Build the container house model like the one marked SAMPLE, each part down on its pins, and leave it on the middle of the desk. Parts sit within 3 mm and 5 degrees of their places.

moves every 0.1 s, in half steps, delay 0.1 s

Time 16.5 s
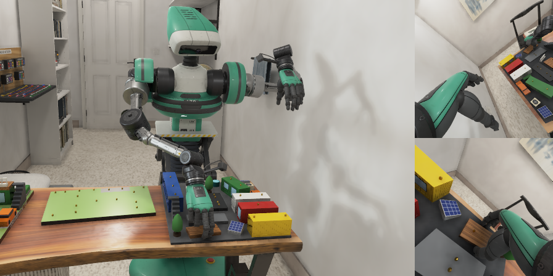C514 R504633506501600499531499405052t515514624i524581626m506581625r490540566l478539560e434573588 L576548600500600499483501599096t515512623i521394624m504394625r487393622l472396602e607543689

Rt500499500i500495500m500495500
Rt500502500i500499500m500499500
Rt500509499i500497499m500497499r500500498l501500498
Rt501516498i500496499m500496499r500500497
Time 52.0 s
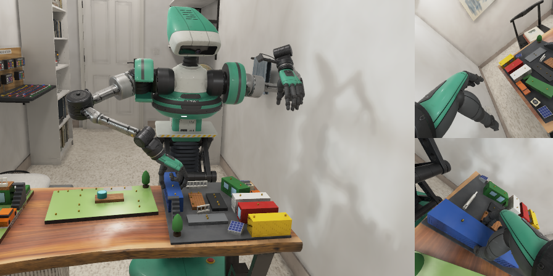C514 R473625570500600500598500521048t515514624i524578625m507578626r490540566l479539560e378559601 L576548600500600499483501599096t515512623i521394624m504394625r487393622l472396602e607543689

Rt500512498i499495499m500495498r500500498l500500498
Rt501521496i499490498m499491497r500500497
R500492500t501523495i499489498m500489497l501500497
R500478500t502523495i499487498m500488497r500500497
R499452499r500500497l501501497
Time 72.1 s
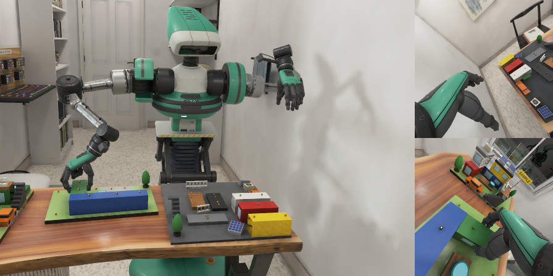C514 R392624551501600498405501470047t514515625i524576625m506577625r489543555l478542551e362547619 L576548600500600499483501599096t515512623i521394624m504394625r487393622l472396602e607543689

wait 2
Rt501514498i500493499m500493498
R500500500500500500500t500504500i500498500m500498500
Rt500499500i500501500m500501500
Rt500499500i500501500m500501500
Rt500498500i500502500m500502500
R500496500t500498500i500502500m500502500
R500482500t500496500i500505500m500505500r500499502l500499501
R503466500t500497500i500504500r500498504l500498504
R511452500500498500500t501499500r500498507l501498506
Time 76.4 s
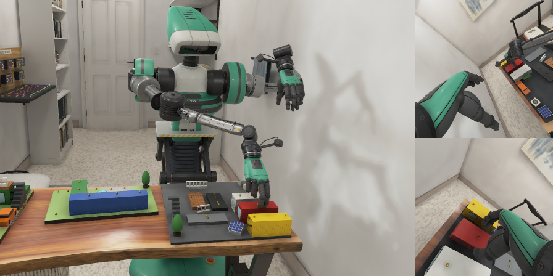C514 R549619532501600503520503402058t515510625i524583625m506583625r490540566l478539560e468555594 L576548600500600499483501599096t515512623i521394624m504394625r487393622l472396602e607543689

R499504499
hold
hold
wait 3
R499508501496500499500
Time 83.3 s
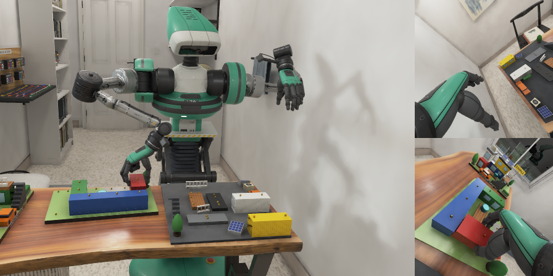C514 R441621565501600499404501471046t515515624i523576625m506576625r490543556l478542551e390539589 L576548600500600499483500599096t515512623i521394624m504394625r487393622l472396602e607543689

R500504500
R500506500
R500508500
R500506500
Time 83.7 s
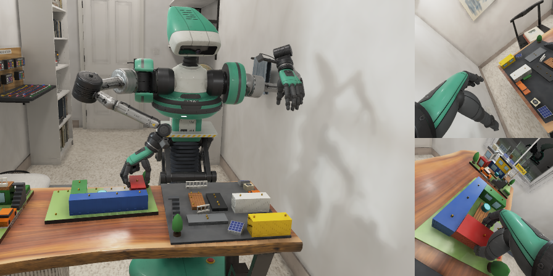C514 R441623565501600499404501471046t515515624i523576625m506576625r490543556l478542551e390540589 L576548600500600499483501599096t515512623i521394624m504394625r487393622l472396602e607543689

R499506501
R499504501
hold
R500500500
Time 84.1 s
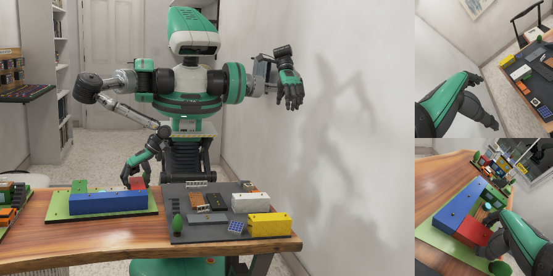C514 R441624565501600499404501471046t515515624i523576625m506576625r490543556l478542551e390540589 L576548600500600499483501599096t515512623i521394624m504394625r487393622l472396602e607543689

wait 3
Rt500512499i500495500m500494499
Rt500502500i500499500m500499500
Rt500499500i500501500m500501500
Rt500499500i500501500m500502500
R500498500t500498500i500502500m500502500
R500494500t500498500i500503500m500503500
R500484500t500496500i500505500m500505500r500499502l500499502
R501472501t500498500r500499504l500499503
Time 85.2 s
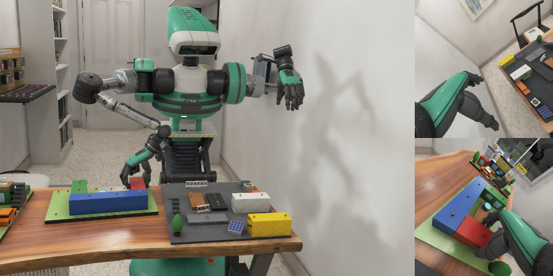C514 R441623565501600499404501471053t515512625i524579625m506579625r490543556l478542551e390540589 L576548600500600499483500599096t515512623i521394624m504394625r487393622l472396602e607543689

R506456500501498499500r500497505l501498506e497476503
R515446498503494500500r500499506l501499504
R538452494501486501500i500501500m500501500
R561470494500476500500r500500504l500500502
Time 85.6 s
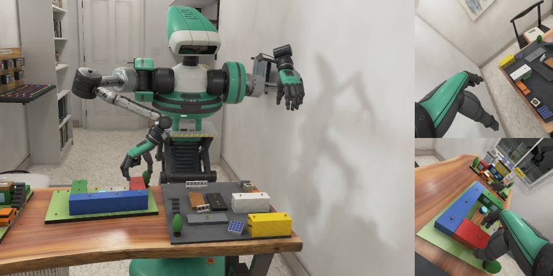C514 R443614565502600500405502468058t515510625i524583626m506583625r490540562l478540556e389536589 L576548600500600499483501599096t515512623i521394624m504394625r487393622l472396602e607543689

R579484489500468500500
R589492487500464500500r500500502l500500502e561492472
R592496487500462500500e571492473
R593496488499462499500e567492478
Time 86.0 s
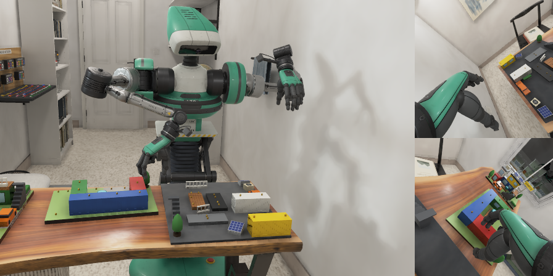C514 R460611562501600501415501447058t515510625i524583626m506583625r490540565l478540558e400535584 L576548600500600499483500599096t515512623i521394624m504394625r487393622l472396602e607543689

R592496490500462497500r500500501l500499501e565496484
R593494488500462497500e563496488
R593494488499462499500e563498491
R593498488499462499500l501500500e562500492
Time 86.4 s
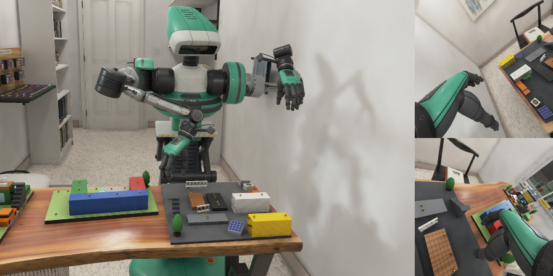C514 R479610560501600501433501426058t515510625i524583626m506583625r490540566l478539559e414533580 L576548600500600499483501599096t515512623i521394624m504394625r487393622l472396602e607543689

R593500488500464500500e559500495
R592500487501464499500e559502498
R593500488500462497500e557502501
R592502490500462497500e557504504
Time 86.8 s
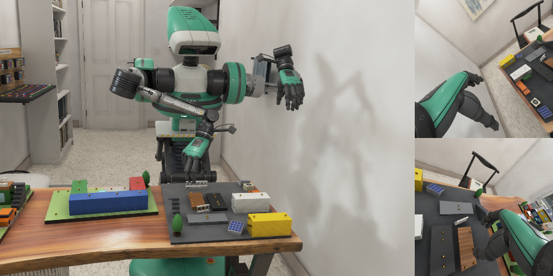C514 R499610557501600502455502411058t515510625i524583626m506583625r490540566l479539559e427533579 L576548600500600499483500599096t515512623i521394624m504394625r487393622l472396602e607543689

R592502490499462499500e553506505
R592504487499462499500e555508508
R592508487500462497500e554512509
R592506487500462497500e551510512
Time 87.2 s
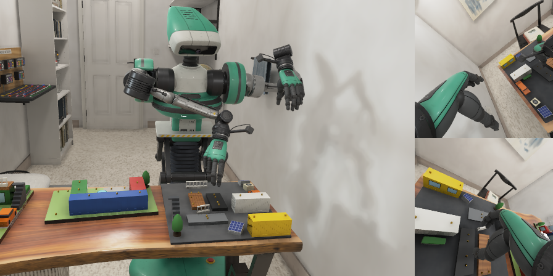C514 R518611555500600502481502402058t515510625i524583626m506583625r490540566l479539559e440535580 L576548600500600499483500599096t515512623i521394624m504394625r487393622l472396602e607543689

R587508488500464497500e549522512
R583508490500466497500e543540513
R575512490500470497500e534554513
R562514489499474499500e527556515
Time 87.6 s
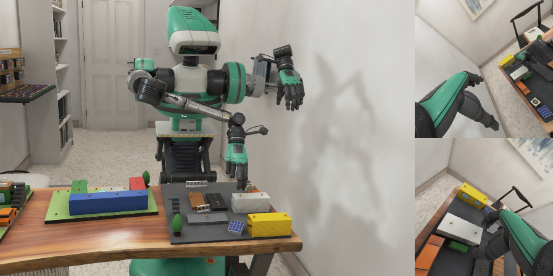C514 R537612553501600502506502400058t515510625i524583626m506583625r490540566l479539559e450539583 L576548600500600499483501599096t515512623i521394624m504394625r487393622l472396602e607543689

R542524493499482499500e519554515
R527532495499488499500e512548514
R513530498500494497500e505538510
R504524498e502528507
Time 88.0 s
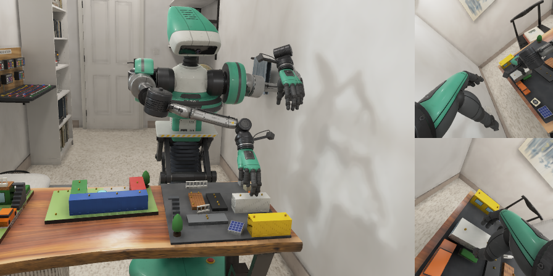C514 R545618552501600502519502402058t515510625i524583625m506583625r490540566l479539559e456550586 L576548600500600499483501599096t515512623i521394624m504394625r487393622l472396602e607543689

R501510499499500499500e499514504
R500504500
hold
hold
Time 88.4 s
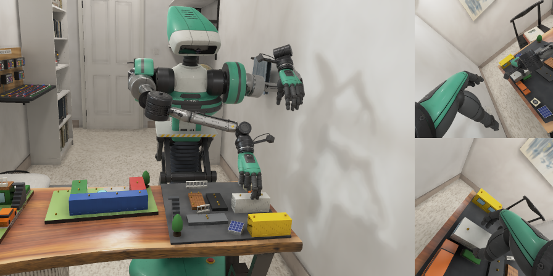C514 R546620551501600502519501402058t515510625i524583625m506583625r490540566l479539559e456554587 L576548600500600499483501599096t515512623i521394624m504394625r487393622l472396602e607543689

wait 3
R499508501497500500500
R499516501e497518503
R499522501e497524506
R499522499e499524507
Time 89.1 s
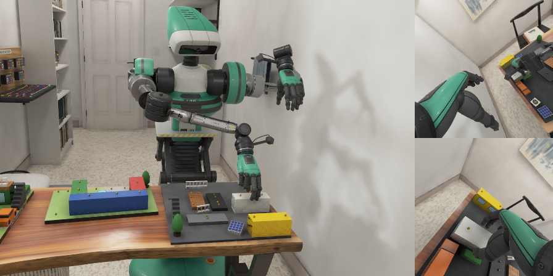C514 R545621552502600500519500402058t515510625i524583625m506583625r490540566l479539559e456555587 L576548600500600499483501599096t515512623i521394624m504394625r487393622l472396602e607543689

R500516500e499520507
R499512501e500518506
hold
hold
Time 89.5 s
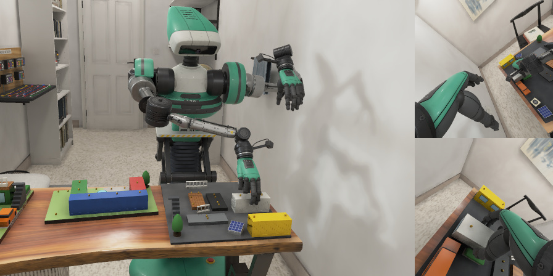C514 R545625552501600501519500402058t515510625i524583625m506583625r490540566l479539559e456560589 L576548600500600499483501599096t515512623i521394624m504394625r487393622l472396602e607543689

R500500500
Rt500505500i500495500m500495500
hold
Ri500495500m500495500
Rt500504500i500495500m500495500
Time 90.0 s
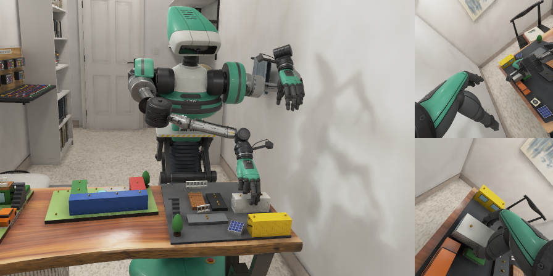C514 R545625551502600500519500402052t515513625i524580626m506580625r490540566l479539559e456560589 L576548600500600499483500599096t515512623i521394624m504394625r487393622l472396602e607543689

Rt500504500i500495500m501500500
Rt500502500i500499500m500499500
Rt500510499i500496500m500496499r500500498l500500499
Rt501517497i499493499m500492498r500500497l500500497
R500492500t501519497i499491499m500491498
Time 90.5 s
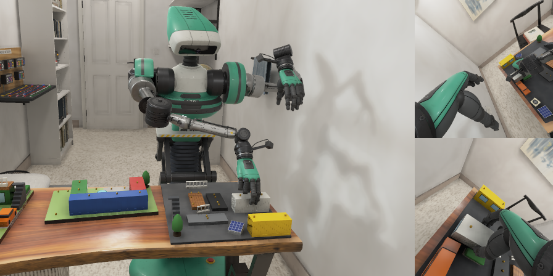C514 R545625552502600500519500402048t515515625i524578626m506578625r490540566l479539559e456560589 L576548600500600499483501599096t515512623i521394624m504394625r487393622l472396602e607543689

R500478500t502520496i499489498m500489497r500500497e494508500
R497458500499498501500r500500497l501501498e487502496
R493444502500496500500l501501498
R482438499500492500500r500500497l501501498
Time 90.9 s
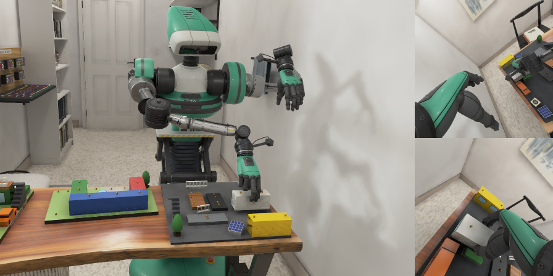C514 R545621552501600500520500402046t515516624i524577626m506577625r490540562l479539556e455561588 L576548600500600499483500599096t515512623i521394624m504394625r487393622l472396602e607543689

R462450500500484500500r500500497l500500498
R442466501500474500500
R428474501500466500500r499501497l500500498
R419478501500462500500e390486480
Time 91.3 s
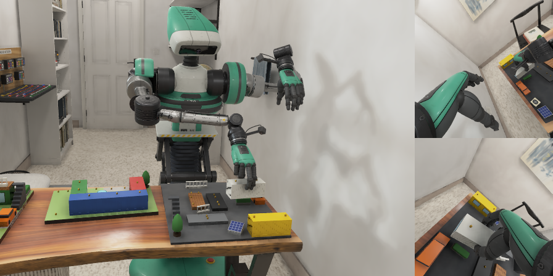C514 R538611552501600500531499405046t516516624i524577626m507577625r491540559l479540553e444558584 L576548600500600499483501599096t515512623i521394624m504394625r487393622l472396602e607543689

R418480503501460501500e391484488
R417482501501460501500r500501499l500501499e392484498
R417482501503462500500e396484506
R417484501503462500500e399482512
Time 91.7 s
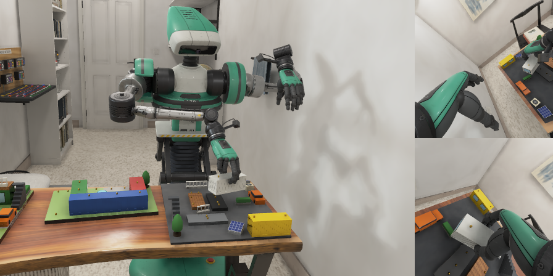C514 R521607552501600500556499417046t516516624i524577626m507577625r490541557l479541552e421555581 L576548600500600499483501599096t515512623i521394624m504394625r487393622l472396602e607543689

R418486503503460500500m500490498r500501499l500501499e403482519
R418486503500460500500e409482524
R418484500500460500500e415480530
R417488501503462500500e422482534
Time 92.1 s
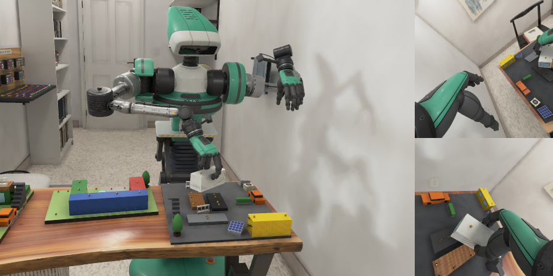C514 R504604553501600500577499436046t516516624i524577626m507577625r490542556l478542551e401551585 L576548600500600499483501599096t515512623i521394624m504394625r487393622l472396602e607543689

R417488501503462500500
R418490503503460500500
R419490501501460501500
R418492500501460501500
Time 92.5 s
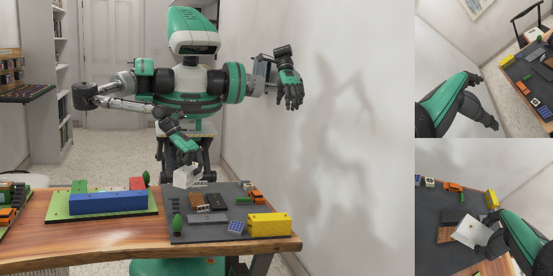C514 R487602553500600501591500460046t516516624i524577626m507577625r490542556l478542551e385548593 L576548600500600499483501599096t515512623i521394624m504394625r487393622l472396602e607543689

R417494501503462500500
R417494501503462500500
R418494503503460500500
R419496501501460501500
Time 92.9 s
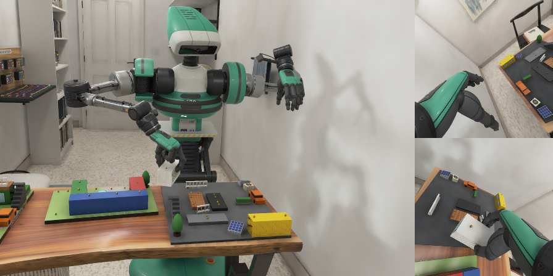C514 R469601553500600501599500486046t516516624i524577626m507577625r490542556l478542551e376547601 L576548600500600499483500599096t515512623i521394624m504394625r487393622l472396602e607543689

R422496501501462501500
R428498501503466500500e484492518
R435500502503470500500
R448508500501476501500
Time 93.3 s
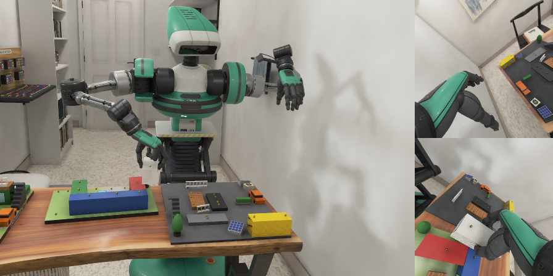C514 R453600554500600501599500513046t516516624i524577626m507577625r490542556l478542551e371547606 L576548600500600499483501599096t515512623i521394624m504394625r487393622l472396602e607543689

R463522501501482501500
R477528501501488501500
R489526500
R497516500
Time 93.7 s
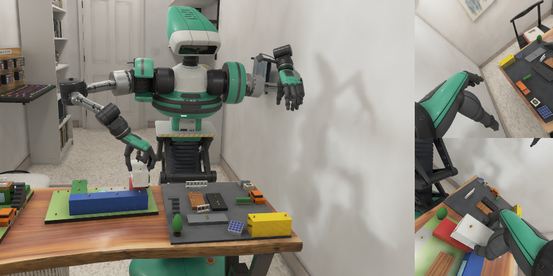C514 R445604554499600502596500527046t516516624i524577626m507577625r490542556l478542551e370547607 L576548600500600499483501599096t515512623i521394624m504394625r487393622l472396602e607543689

hold
hold
hold
R500498500
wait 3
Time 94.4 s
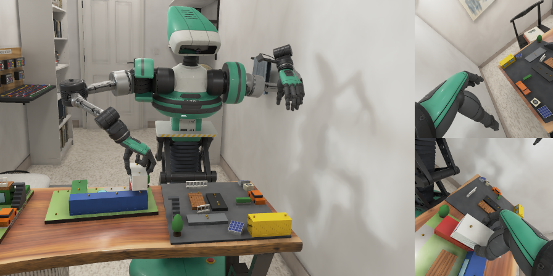C514 R444606554499600502596501527046t516516624i524577626m507577625r490542556l478542551e370548607 L576548600500600499483500599096t515512623i521394624m504394625r487393622l472396602e607543689

R500500500499500499500
R500506500496500499500
R501508501496502499500
R500508503
R500504500
